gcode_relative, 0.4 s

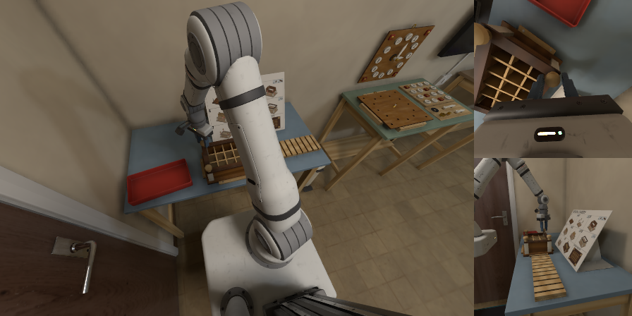R 528 152 117, 0 0 -100, 78 63 0, 36. Base. Camera -7 132 738, 54 -15 -83, -26 -97 0

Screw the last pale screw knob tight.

G91 G1 X0.1 Y-0.3 Z0.1 A0.3 B0.5 C45.1 S23.6
